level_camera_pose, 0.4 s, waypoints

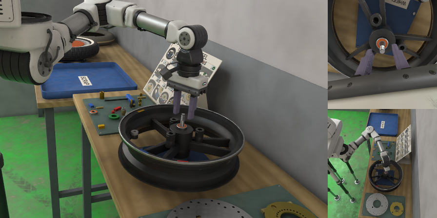R 91 377 853, 0 100 0, -78 0 63, 42. Base. Camera 541, 3 40 92, 100 -8 0
R523594463500600500422500563042 B500500500

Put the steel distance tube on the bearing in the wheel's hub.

R519587475500600500420500560031
